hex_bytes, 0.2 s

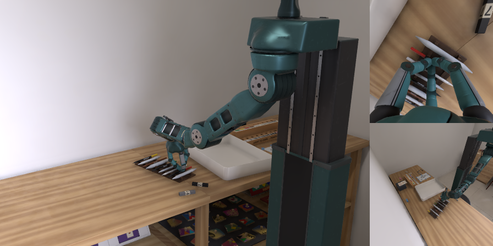R -12 711 1651, 16 97 16, -67 23 -71, 0, tips 0 -7 153, 7 4 153, -7 4 153. Base. Camera 747, 0 30 95, 100 0 0

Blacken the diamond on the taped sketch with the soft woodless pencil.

80181F816800800800FFF80080080080E801801800800800800800800
